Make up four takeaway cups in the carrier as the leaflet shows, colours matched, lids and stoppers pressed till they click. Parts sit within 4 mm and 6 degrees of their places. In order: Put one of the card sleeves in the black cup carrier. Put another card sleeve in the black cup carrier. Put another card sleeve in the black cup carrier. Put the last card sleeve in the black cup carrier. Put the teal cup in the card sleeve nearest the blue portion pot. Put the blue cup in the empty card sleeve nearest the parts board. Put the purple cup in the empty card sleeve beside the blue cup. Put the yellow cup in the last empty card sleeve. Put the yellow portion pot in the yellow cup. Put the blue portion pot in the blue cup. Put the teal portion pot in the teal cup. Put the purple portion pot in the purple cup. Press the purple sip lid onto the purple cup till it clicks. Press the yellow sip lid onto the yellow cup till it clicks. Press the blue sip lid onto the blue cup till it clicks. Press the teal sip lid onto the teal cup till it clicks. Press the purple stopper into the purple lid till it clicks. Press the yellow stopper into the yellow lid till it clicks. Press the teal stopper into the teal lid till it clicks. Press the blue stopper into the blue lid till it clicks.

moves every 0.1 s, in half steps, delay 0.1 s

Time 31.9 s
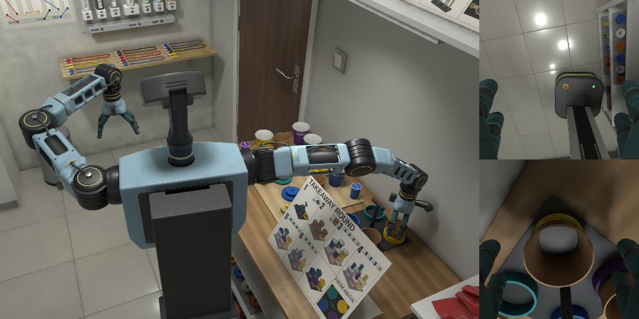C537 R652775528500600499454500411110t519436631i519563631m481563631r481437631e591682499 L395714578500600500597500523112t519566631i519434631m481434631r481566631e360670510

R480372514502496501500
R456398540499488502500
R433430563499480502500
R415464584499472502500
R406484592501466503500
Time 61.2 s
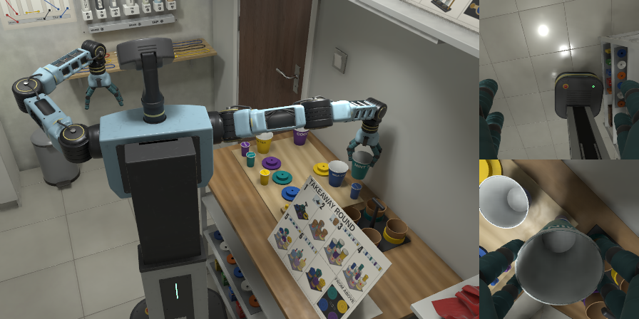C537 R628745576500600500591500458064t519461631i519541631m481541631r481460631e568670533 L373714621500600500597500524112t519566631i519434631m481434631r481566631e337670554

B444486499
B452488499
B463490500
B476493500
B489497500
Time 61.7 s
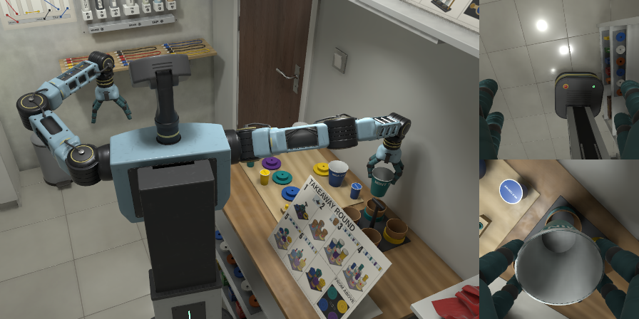C537 R640745555500600500591500458064t519461631i519541631m481541631r481460631e579670512 L385714600500600500597500523112t519566631i519434631m481434631r481566631e349670534

hold
hold
hold
hold
hold
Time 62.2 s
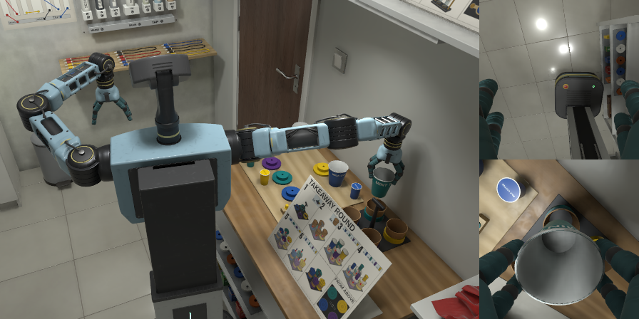C537 R639745556500600500591500458064t519461631i519541631m481541631r481460631e580670511 L384715601500600499597500524112t519566631i519434631m481434631r481566631e349670533

hold
hold
hold
hold
hold
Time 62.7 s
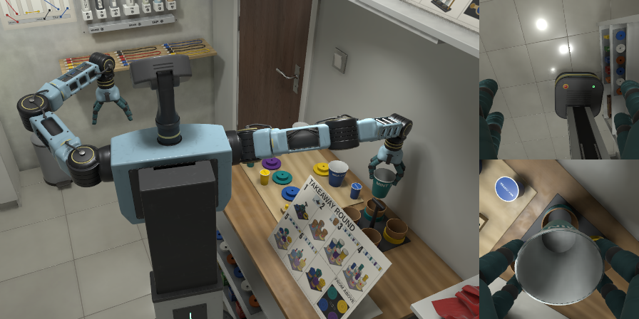C537 R639745556500600500591500458064t519461631i519541631m481541631r481460631e580670511 L384714601500600500597500523112t519566631i519434631m481434631r481566631e349670533

hold
R499516496
R499536496
R499558496
R499574496
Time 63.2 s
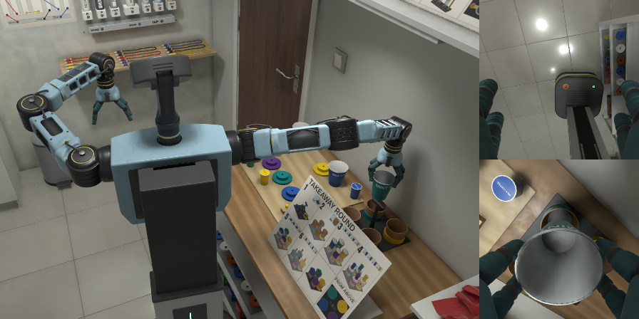C537 R639750555500600500591500458064t519461631i519541631m481541631r481460631e580672512 L384714600500600500597500523112t519566631i519434631m481434631r481566631e349670533

R498586495
R498590495
R498584495
R499572497
R499554497
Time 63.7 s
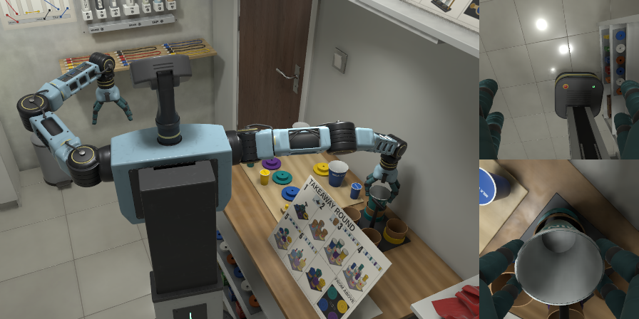C537 R639767555500600500591500458064t519461631i519541631m481541631r481460631e581678517 L385714600500600500597500523112t519566631i519434631m481434631r481566631e349670533

R499538497
R499520497
hold
hold
hold
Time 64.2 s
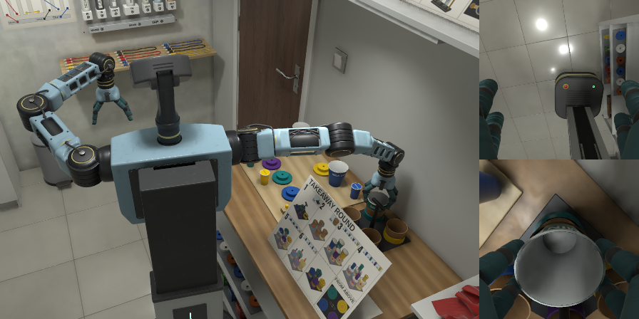C537 R639774555500600500591500458063t519461631i519540631m481541631r481460631e581682521 L384714600500600500597500523112t519566631i519434631m481434631r481566631e349670533

Rm500499500
Ri500499500
Rt500499500i500501500m500501500r500499500
Rt500496500i500504500m500504500r500496500
Rt500494500i500506500m500506500r500494500
Rt500483500i500516500m500516500r500484500
Rt500478500i500521500m500520500r500479500
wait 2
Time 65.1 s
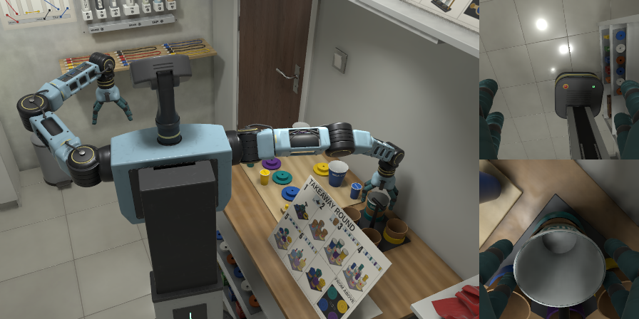C537 R639774555500600500591500458102t519440632i519558632m481559632r481442632e581682521 L384714600500600500597500523112t519566631i519434631m481434631r481566631e349670533

hold
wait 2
R499492497
R498472499
R494448504
R481430525500504500500
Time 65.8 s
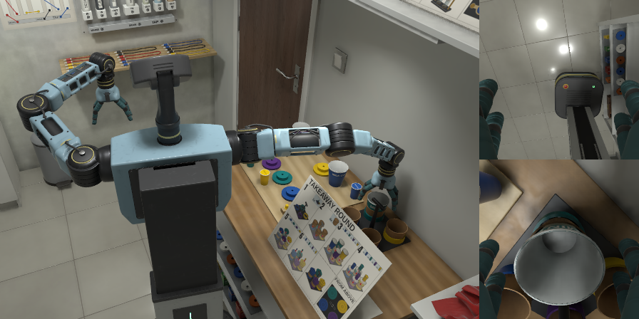C537 R639773555500600500591500458112t519435631i519564631m481564631r481436631e581681521 L385714600500600500597500523112t519566631i519434631m481434631r481566631e349670533

R465424549500508500500
R449442577500514500500
R435466598502520501500
R430486609502524501500
R429494611502526501500
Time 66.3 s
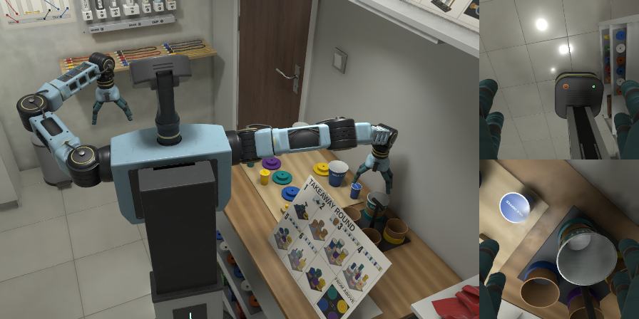C537 R632760566500600500588499452112t519435631i519564631m481564631r481436631e580675518 L384714600500600500597500523112t519566631i519434631m481434631r481566631e349670533

R427494610502526501500
R428496608502526501500
R431502605500522500500
R436510596500520500500
R448520579502514501500
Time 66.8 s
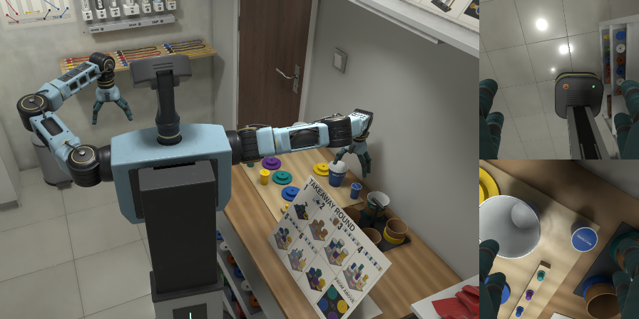C537 R617759590500600500577500436112t519435631i519564631m481564631r481436631e580679528 L384714600500600500597500523112t519566631i519434631m481434631r481566631e349670533

R461524556502510501500
R477518530
hold
R496500501
hold
